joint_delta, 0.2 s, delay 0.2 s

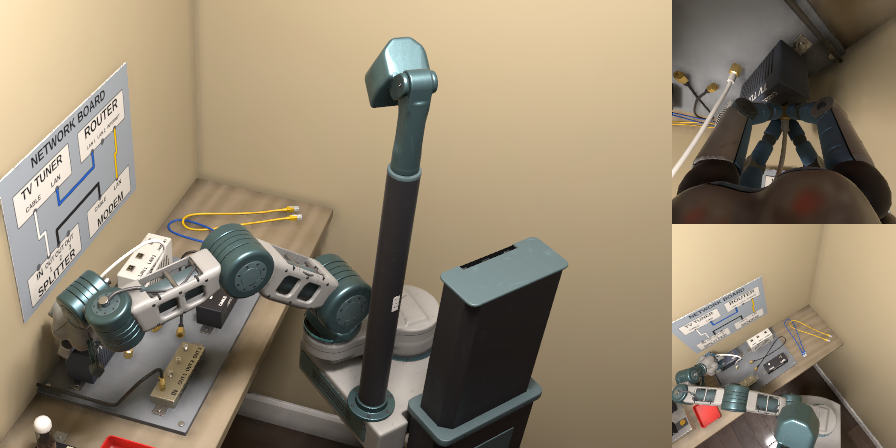R joints -82 -9 44 64 75 53 -15, 300 579 117, 58 -10 -81, 67 61 41, 12, tips 0 -16 158, 17 0 157, 0 15 157, -13 0 157. Torso joints 552. Base. Camera -910 912 1312, 64 -47 -61, -55 -83 7

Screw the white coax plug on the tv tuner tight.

R500501504495501499502516t500492499i507500500m500509501r489500501 B500500500
